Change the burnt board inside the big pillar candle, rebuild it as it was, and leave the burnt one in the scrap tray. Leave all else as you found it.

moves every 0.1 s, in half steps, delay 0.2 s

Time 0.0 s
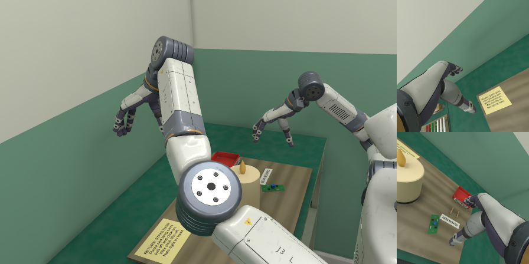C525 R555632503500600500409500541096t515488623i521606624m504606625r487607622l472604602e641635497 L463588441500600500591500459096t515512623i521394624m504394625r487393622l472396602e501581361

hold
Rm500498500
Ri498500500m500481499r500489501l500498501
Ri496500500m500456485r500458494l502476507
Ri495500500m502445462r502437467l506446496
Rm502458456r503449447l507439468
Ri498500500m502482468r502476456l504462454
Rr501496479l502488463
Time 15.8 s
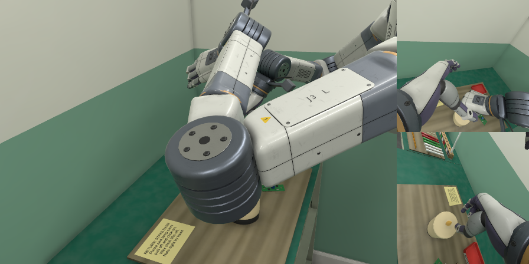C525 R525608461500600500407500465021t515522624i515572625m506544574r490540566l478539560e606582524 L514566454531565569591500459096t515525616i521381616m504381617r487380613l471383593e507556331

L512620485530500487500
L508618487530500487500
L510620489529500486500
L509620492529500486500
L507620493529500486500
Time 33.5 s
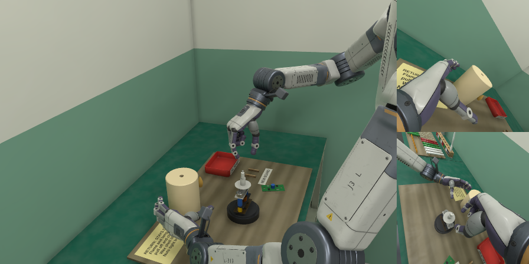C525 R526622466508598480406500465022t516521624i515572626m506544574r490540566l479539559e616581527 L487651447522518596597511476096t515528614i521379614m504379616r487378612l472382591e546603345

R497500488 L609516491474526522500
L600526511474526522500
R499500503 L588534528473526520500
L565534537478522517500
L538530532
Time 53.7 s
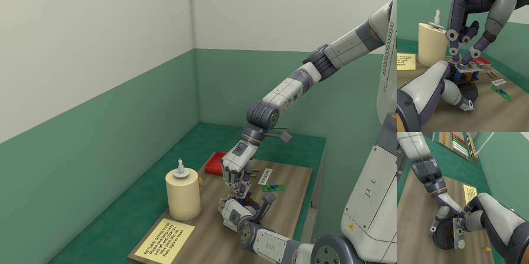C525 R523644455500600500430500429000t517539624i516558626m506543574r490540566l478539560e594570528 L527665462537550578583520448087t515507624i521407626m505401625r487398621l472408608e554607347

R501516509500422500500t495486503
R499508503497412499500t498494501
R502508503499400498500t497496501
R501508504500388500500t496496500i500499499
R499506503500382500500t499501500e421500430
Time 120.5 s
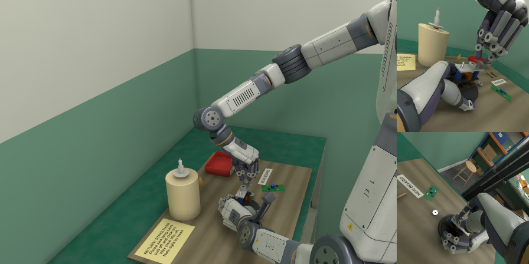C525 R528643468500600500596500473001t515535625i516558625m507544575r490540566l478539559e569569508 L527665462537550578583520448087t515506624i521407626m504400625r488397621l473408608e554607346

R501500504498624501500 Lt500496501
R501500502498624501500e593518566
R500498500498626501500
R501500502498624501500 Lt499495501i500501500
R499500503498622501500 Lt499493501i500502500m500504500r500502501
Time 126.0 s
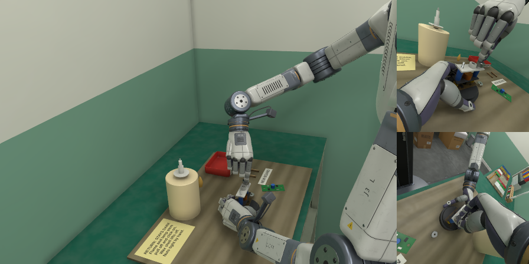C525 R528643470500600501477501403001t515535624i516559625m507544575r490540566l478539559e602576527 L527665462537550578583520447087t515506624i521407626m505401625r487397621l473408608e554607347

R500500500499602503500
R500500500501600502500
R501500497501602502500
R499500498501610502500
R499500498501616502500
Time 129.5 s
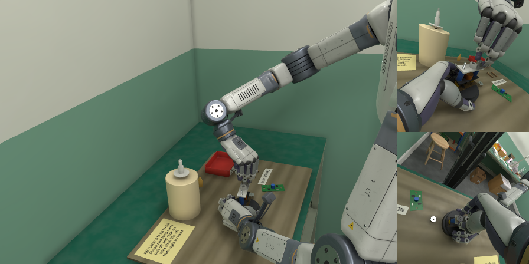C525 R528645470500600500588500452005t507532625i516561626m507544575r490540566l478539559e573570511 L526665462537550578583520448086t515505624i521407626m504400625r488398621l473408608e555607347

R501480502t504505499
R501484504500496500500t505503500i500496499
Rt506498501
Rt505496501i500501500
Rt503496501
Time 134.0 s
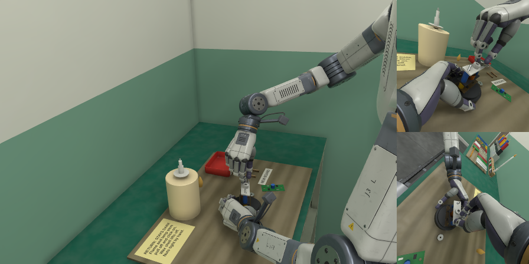C525 R528644472500600501468501405005t523534625i515563626m507544575r490540566l478539559e605580526 L527665462537550578583520448086t516505624i521407626m504401625r488399621l473408608e555607347

R499512496497372499500t488502499i500498500
R497506495497398499500
R497496495497442499500t495502499
R499492498t498500499
R501488502t505500500
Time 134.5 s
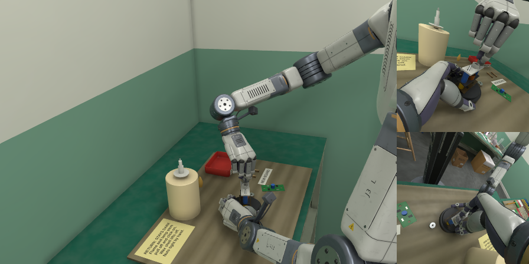C525 R528644470500600500551500414000t506536624i516558626m507544575r490540566l478539559e585577517 L527665462537550578583520448086t516506624i521407626m504402625r488399621l473408608e555607346

Rt508499501
Rt508499501
hold
hold
hold
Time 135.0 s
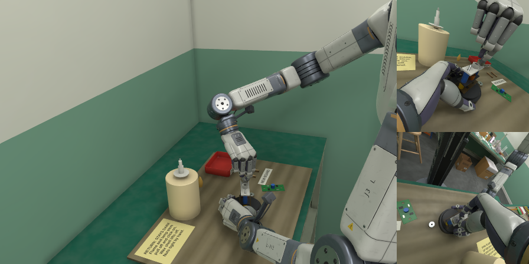C525 R528642471500600499552499415001t514535624i516558626m507544575r490540566l478539559e585576517 L527665462537550578583520448086t515506624i521407626m504401625r488399621l473408608e554607346

R501502502500546500500
R499502503500592500500e575510542
R502502506500620500500
R501498504500624500500
R501498502498622501500
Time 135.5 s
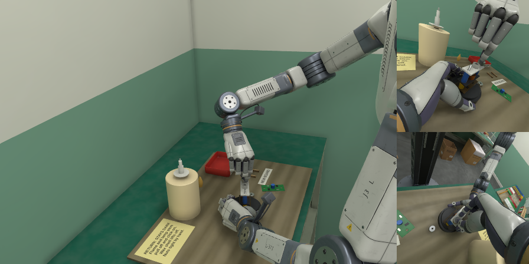C525 R528643471500600500506500400001t515535624i516558626m507544575r490540566l478539559e596578523 L527665462537550578583520447086t515506624i521407626m504401625r488399621l473408608e554607346

R499498498498620501500e604538501
R501498497498616501500e605572460
R500500500498614501500e596586432
R499500503501618502500
R498500504501620502500
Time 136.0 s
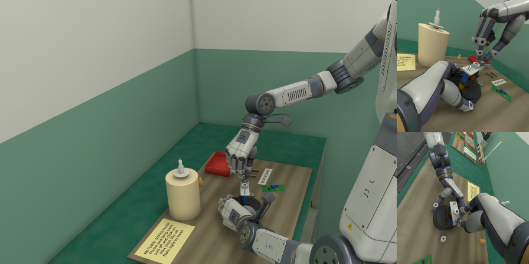C525 R528643471501600500420500440001t515535624i516558626m507544575r490540566l478539559e620589520 L527665462537550578583520447086t515506624i521407626m504401625r488399621l473408608e554607347

R497498502501624502500
R498500504501626502500
R498500504503626501500
R499500503503626501500e468548361
R499500503502626499500e435522411
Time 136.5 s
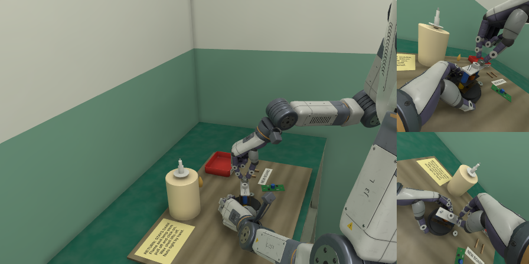C525 R528643472500600499407500536001t515535624i516558626m507544575r490540566l478539559e628607491 L527665462537550578583520447086t515506624i521407626m504401625r488399621l473408608e554607347

R499500503502624499500e419508431
R498504504503592501500
R500514500
R501516502502480499500
R501512502502424499500
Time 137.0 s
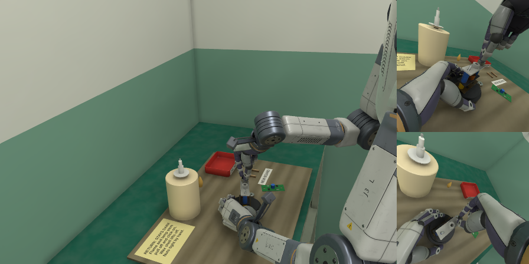C525 R527644472499600500463500593001t515535624i516558626m507544575r490540566l478539559e616611473 L527665462537550578583520448086t515506624i521407626m504401625r488399621l473408608e554607347

R502510503501390497500
R504508502501376497500
R502508503500374500500
R501508502500376500500t497501500i500499499
R502508503499378498500
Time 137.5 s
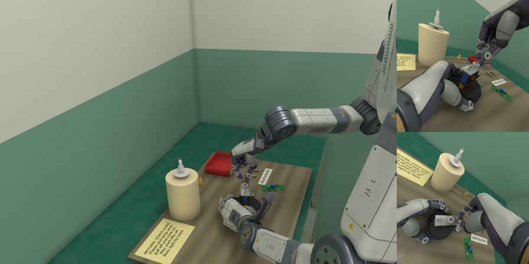C525 R527644472500600501406500535003t517534625i516560626m507544575r490540566l478539559e626604498 L527665462537550578583520448086t515505624i521407626m504401626r488399621l473408608e554607347

R502508506499380498500t495502500
R501506509498384501500
R499506510498394501500t494501500
R497506509498400501500
R494504506498400501500t494502499 Lt500501500i500495500m500499500r500502500l499493497
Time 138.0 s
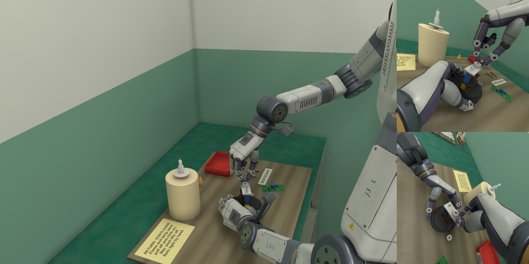C525 R528645472500600501418501442002t517534625i516558625m507544575r490540566l478539559e618585524 L527665462537550578583520448084t515504624i521407626m504402626r488399621l473408608e554607347

R495504503498396501500
R497504499499390498500i500500501
R499506498499382498500t489502499 Ll500498499
R501508494499376498500t485502499
R505510497499372498500t484503498
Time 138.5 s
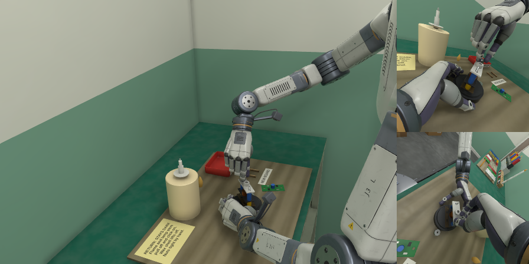C525 R527644473499600501492501400004t523534625i515562627m507544575r490540566l478539559e600578525 L527665462537550578583520448088t515505624i521402626m504401625r488401621l472402606e555607347

R508512495501372497500t483504498i501494499
R508514497501372497500t487503498i501495499e400476439
R499512496498374497500i500499499e407472439 Lt500498501
R498512497499374496500t496502499e420474440
R498510494501374497500t498501500i500501500e438480445
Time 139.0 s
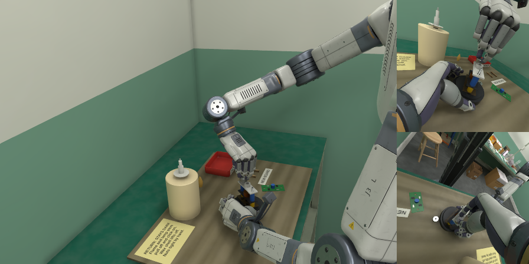C525 R528644473499600500582501443000t508537623i516557626m507544575r490540566l478539559e576572512 L527665462537550578583520447090t515506624i521402626m504401626r488401621l472402606e554607347

R501510494501374497500t500499500i500501500e450480454 Lt500497500
R501506497501408497500t502498501
R500502500501454497500t505498501 Lt500497500
Rt505499501 Lt500497500
R499502503500498500500t506499501i500499500
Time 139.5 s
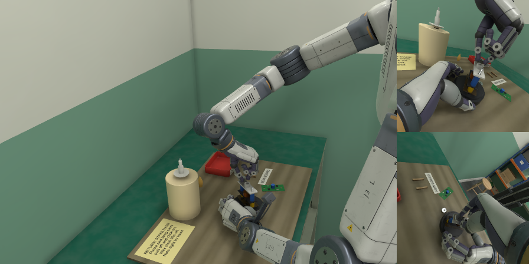C525 R527645472500600500598500522001t509536623i516560626m507544575r490540566l478539559e566568504 L527665462537550578583520447089t515505624i521402626m504401626r488401621l472402606e554607346

Ri500499500
Rt506500501
Rt506499501i500501500
R501500502t506487501i499511500
R501496502t505485500e497490502
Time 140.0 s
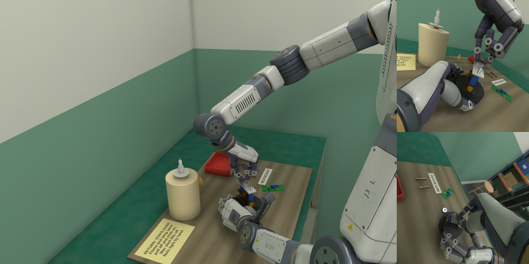C525 R527645472500600500597500523002t513535625i516559626m507544575r490540566l478539559e566568504 L527665462537550578583520447087t515503624i521402626m504401626r488401621l472402606e554607346

R501488502t504487499e494482506 Lt500500501
R500480500t499497499e491476508 Lt500501501
R500482500500526500500t497502500e502488513 Lt500501500
R500490500500568500500e516504521
R500498500500600500500e532518531
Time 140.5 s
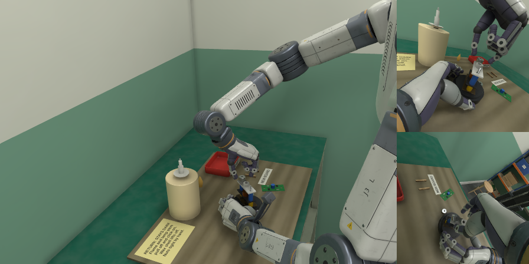C525 R528642472500600500598500518020t517521624i515570626m507544575r490540566l478539559e565565505 L527665462537550578583520447088t515504625i521402626m504401626r488401621l472402606e554607347

R501500502500612500500
R500500500498612501500
R500500500498612501500
R500500500498612501500
R500500500498612501500
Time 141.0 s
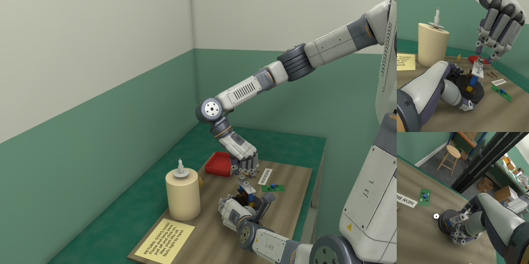C525 R527642472500600500575500434019t515523625i515570626m507544575r490540566l478539559e577570515 L527665462537550578583520448088t515505624i521402626m504401626r488401621l472402606e554607346

R501500502498612501500
R501500502498612501500
R502500499498612501500
R502500499501612502500
R501500497499610503500e587514520
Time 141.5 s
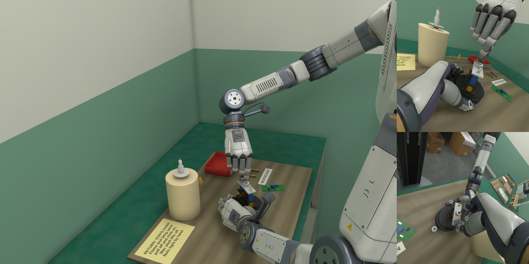C525 R527642473500600500490500400019t515523625i515570626m507544575r490540566l478539559e599574527 L527665462537550578583520447088t515505624i521402626m504401626r488401621l472402606e554607346

R499500496499608503500e593548489
R501500494498608501500e596582456
R502500499501608502500e585588437
R500500500501610502500
R497500499501610502500
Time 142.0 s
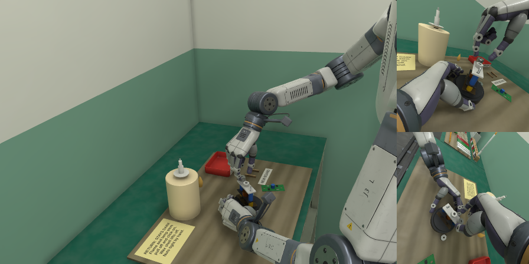C525 R528642472501600500415500447019t515523625i515570626m507544575r490540566l478539559e620586523 L527665462537550578583520447088t515505624i521402626m504401626r488401621l472402606e554607346

R497500499501614502500
R497498499503614501500
R499500498503614501500
R499500498503614501500
R502500499503594498500e467538388
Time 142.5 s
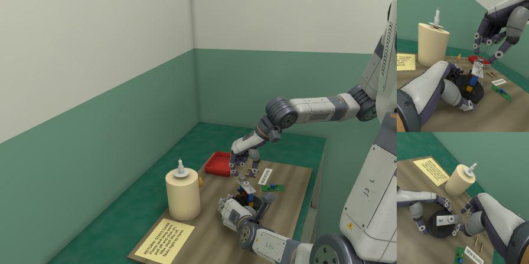C525 R527642473500600499407500538019t515523625i515570626m507544575r490540566l478539559e626605497 L527665462537550578583520447088t515505624i521402626m504401626r488401621l472402606e554607347

R501498497503556498500
hold
R500500500
hold
hold
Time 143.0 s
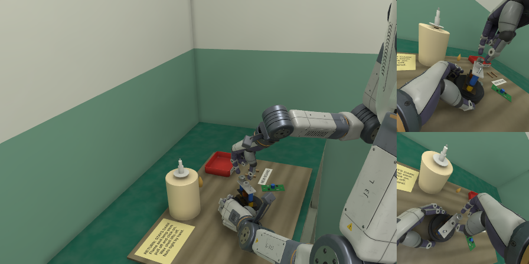C525 R527642473500600500432500573019t515523625i515570626m507544575r490540566l478539559e622610482 L527665462537550578583520448088t515505624i521402626m504401626r488401621l472402606e554607347

hold
hold
hold
hold
R499504503500488500500t500506500i500494500
R498508504500476500500
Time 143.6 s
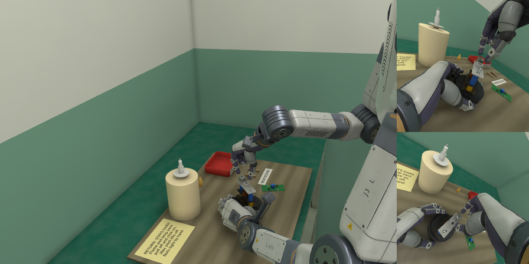C525 R527642472500600501432500573019t515523625i515570626m507544575r490540566l478539559e622610482 L527665462537550578583520448088t515505624i521402626m504401626r488401621l472402606e554607347

R497510507500468500500t500506500i500494500
R496508508498468501500t500506500i501493500
R496508508498468501500t500505500i501494500
R496508505500468500500t500506500i501493500
R498510504500468500500t500506500i501494500
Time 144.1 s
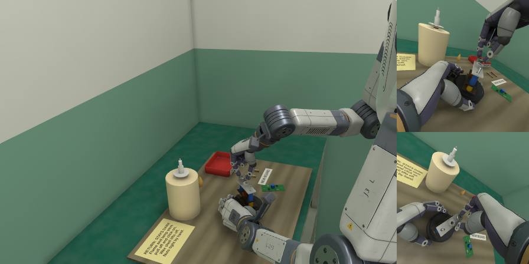C525 R527643474500600500418500557006t515531625i515561626m507544575r490540566l478539559e625608490 L527665462537550578583520448088t515505624i521402626m504401626r488401621l472402606e554607347

R498514504500470500500t500506500i501494500
R499518503499480498500t500501499i501493499
R499522503t500509497i501492497m500500499r500500499
R501524502t501516495i502487495m500500497r500500497l501501498
Rt501521494i503484494
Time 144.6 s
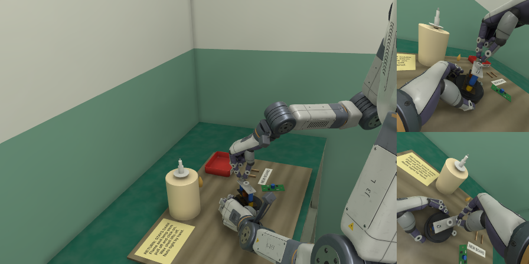C525 R526644475499600501407499537000t515534625i516554626m507544575r490540566l478539559e626605497 L527665462537550578583520448088t515505624i521402626m504401626r488401621l472402606e554607347

Rm500500497r500500497l501501497
Rm500500497r500500497
R503520501m500500497l500500498
R503518501m500500497r500500497l500500498
hold
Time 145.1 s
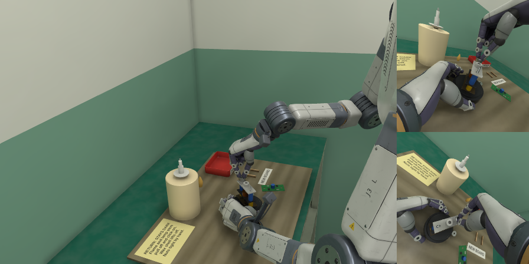C525 R525644475499600500407499537000t515537625i518553626m507544570r491540562l479540556e625605497 L527665462537550578583520448088t515505624i521402626m504401626r488401621l472402606e554607347

R503518501501494497500m500500497r500500497l500501498
R503518501501456497500e506472556
R502518499501412497500m500500497r499501498l500501498e499442604
R503518501501386497500
R503518501499382498500m500501497r500501499l500501498
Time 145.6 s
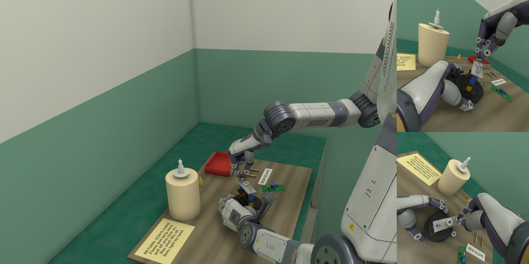C525 R525644474499600501402499520000t513538625i518553626m507544566r491540558l479541553e625600507 L527665462537550578583520448088t515505624i521402626m504401626r488401621l472402606e554607347

R504518502499390498500
R502518503499398498500r500501499
R502516503499418498500
R502514503499454498500
R502512503501482497500r500502499e487490506
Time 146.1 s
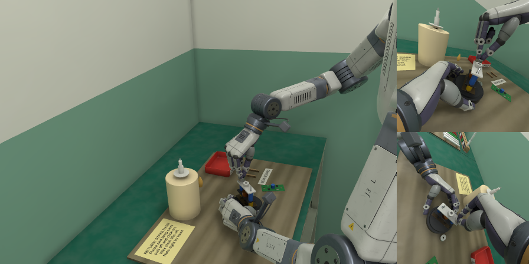C525 R525643474499600500425499434000t515537625i518553626m507545563r490541557l478542551e614581527 L527665462537550578583520448088t515505624i521402626m504401626r488401621l472402606e554607347

hold
hold
hold
R501518502t502515494i501486494m500500501r499500501
R501522502t502505497i499496497m500499504r500498504l501499503
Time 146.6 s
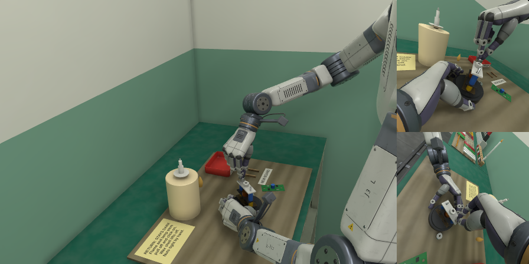C525 R526643474499600500434499425000t514538625i518553626m507545563r490543556l478542551e613580528 L527665462537550578583520448088t515505624i521402626m504401626r488401621l472402606e554607347

Rt502493499i498509499m500499506r500497508l501497505
R502520503499506498500t502489500i498515500m500498508r500499505l501498507
R501520502499540498500t502488500i498516500m499500508r500500503e539542472
R503518501501578497500t502486501i498514500r500500502l500500504e565574443
R507518500501604497500t501486502i499504500m500500502l500500502e573590418
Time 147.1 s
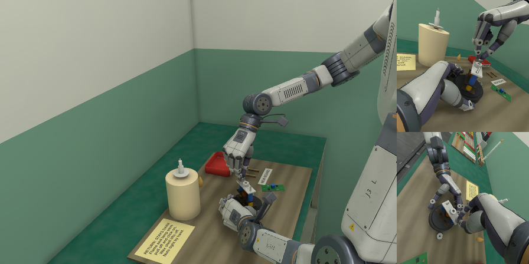C525 R525644474499600500432499427003t515535623i516562625m507543570r490541562l479539557e615582526 L527665462537550578583520448088t515505624i521402626m504401626r488401621l472402606e554607347

R506514501500614500500t502487503i500499501m500500501r500500502e562588402 Lm500501500
R498502501501620502500t500498501r500500502
R498498501501622502500t499503500i500498500
R498500501501596502500t499505500
R500500500501554502500
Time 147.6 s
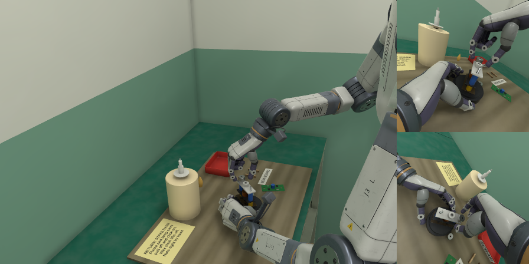C525 R526646474500600500400500505020t516521625i515569626m506543574r490541565l479540560e627603502 L527665462537550578583520447088t515505624i521402626m504401625r488401621l472402606e554607346

R499500503t500502500
hold
hold
R497502499502498499500t500505500i500495500
R496504501502496499500
